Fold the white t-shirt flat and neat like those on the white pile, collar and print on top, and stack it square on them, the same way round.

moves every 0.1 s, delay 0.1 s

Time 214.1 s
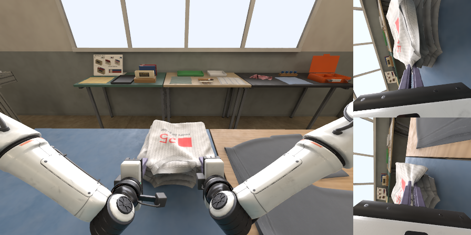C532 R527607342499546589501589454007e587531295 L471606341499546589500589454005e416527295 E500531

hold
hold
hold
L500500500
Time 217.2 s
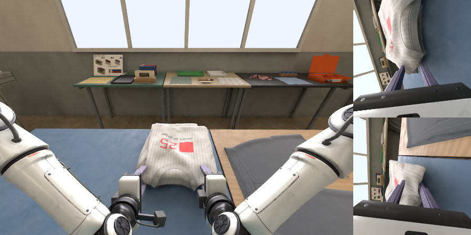C532 R527615332499552586501586448050e585536296 L471614332499552585500585448050e417533296 E500531

L500500500
hold
L500500499
R500501499 L499502496498500500500
R500502497499500500500 L499504492495500500500
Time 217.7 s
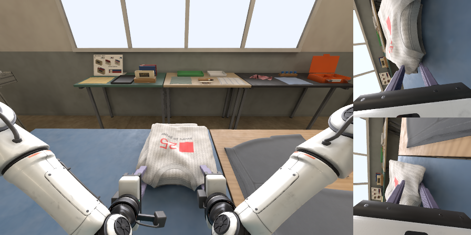C532 R527615332499552586501586448050e585536296 L471615331499552585500585448050e417533297 E500531

R500503495 L498503491493500500500
R500503495499500500500 L496502491492500500500e492488495
R500503494498500500500 L492501492491501499500e483486490
R500502493 L488501493490502499500e469488485
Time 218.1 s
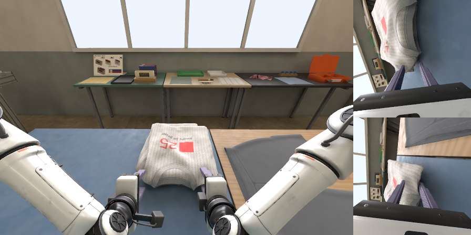C532 R527616330499553585501585447050e585537296 L470616328500561579500579439050e415530295 E500531

R500501493498500500500 L486500495490502498500e461496480
R500501492497500499500 L486499496491502497500e460501477
R499500491497501499500 L486498498492501495500e459505473
R498500489497501500500 L486496499492499494497e460507471
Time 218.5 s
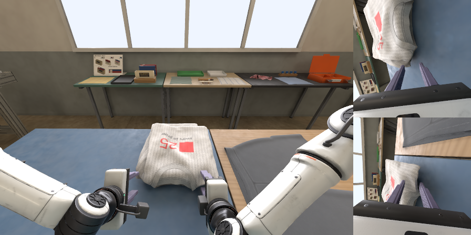C532 R527616327500556583501583444050e585537296 L464616326504572570501570428050e400527287 E500531

R497500488496500500500 L485495499492498492500e463507468
R496500488496500500500 L485493499493496490500e465508466
R495500488497500500500 L485492500493495489500e469511465
R494500490498500500500 L485492500493494489500e474511467
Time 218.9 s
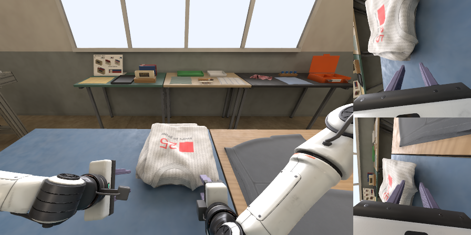C532 R525616322500560580501580440050e584536297 L457613325511578561513560421047e383530274 E500531

R493500492 L486493500494493488500
R491500493 L488495500494492488500
R489501494500499500500 L490497500495492488500
R487501494 L492499501495493488497
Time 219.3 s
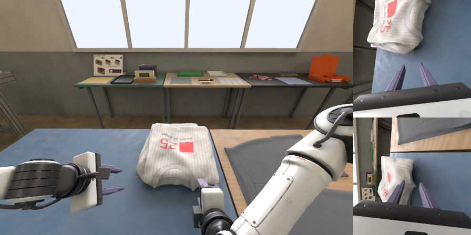C532 R522616318500561579501579439050e580538298 L452610325519581555531548418047e373534260 E500531

R485500494500498500500 L492500501495493488500
R483499495500498500500e484501503 L492500501495492488500
R482500496500498500500e483500503 L492501501494491487500
R482500497500498500500 L493501501493491487500
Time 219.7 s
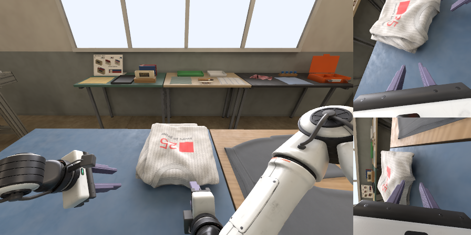C532 R515616316498562579503579438050e573540299 L448610326528581551549534420044e369537251 E500531

R482500498500498500500 L493500502493491487500
R482500499500498500500 L494500502492491487500
R483501500500498500500 L494500503491491487500
R483501500500498500500 L495500503491491487500
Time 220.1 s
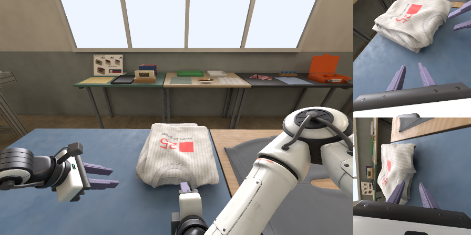C532 R507616315496561579505579439050e566541300 L445610326538580546564513425044e367539246 E500531

R483500500501498501500 L495500503491491487500
R484500499502498501500 L496500503490491488500
R484500499 L497500503489491489500
R484500500502498500500e482496499 L497500503489491489497
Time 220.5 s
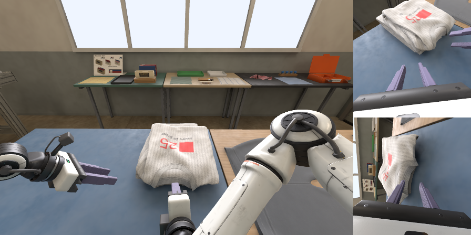C532 R500616315493560580506580440050e561542300 L443610328547579540574489434044e366540244 E500531

R484501500502498500500e482496499 L498500503489491489500
R484501500502498500500e485499499 L499500503489491489500
R485500500502498501500 L500500503489491490500
R486501499 L500501502489491490500
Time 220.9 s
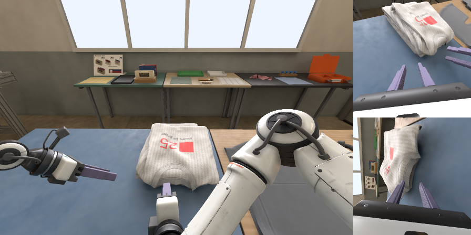C532 R493617315491558581507582443050e553542300 L443610329555577534579466449041e366540245 E500531

R486501500502499500500 L500502502489492490500
R487501500502498500500 L500503502489492490500
R488501501502498500500 L501503503489493490500
R488501502502498501500 L502503503489493490500
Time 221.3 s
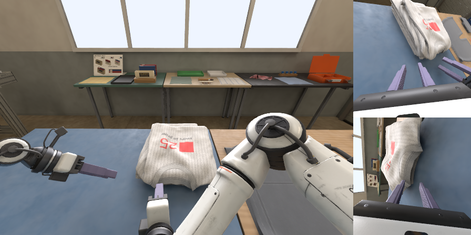C532 R487617315489555583508583445050e548543299 L443611330562573528578447466041e367541247 E500531

R489501504 L501504502489493490500
R490501504501499500500 L501504502490494490500
R490501504502499500500 L502504502490495490500
R491501504502498500500 L502504502490495491500e503502510
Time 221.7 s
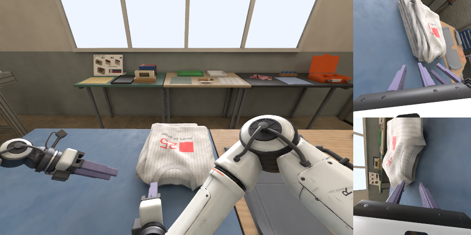C532 R482618317487553584509585447050e545544298 L444613331571567523571431483041e368542250 E500531

R492501504 L502504502490495492500e503501509
R493501503501499501500 L502503502491496492500
R494502502501499501500 L502503502491496493500
R495501502501499500500 L502503502491497494500
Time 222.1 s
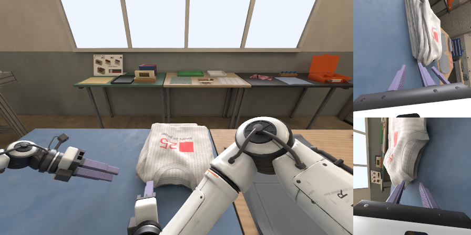C532 R479618318485551585509586449050e543545298 L444614332577561518562421499041e370543254 E500531

R496501502501499500500 L502503501492498495500
R497501502 L501502501494498495500
L501501501497498497500
hold
